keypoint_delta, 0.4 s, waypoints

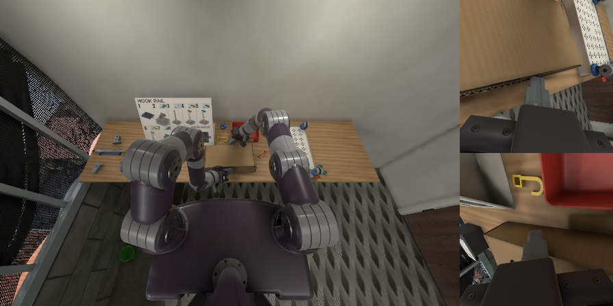R 3 834 547, -58 81 -2, 81 58 2, 0. L 1 826 361, 62 59 51, 78 -49 -38, 0. Base. Head 0 60. Camera 905, 0 87 50, 100 0 0

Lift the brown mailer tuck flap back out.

R500500500496498499504503499 L500497510499499500500499500
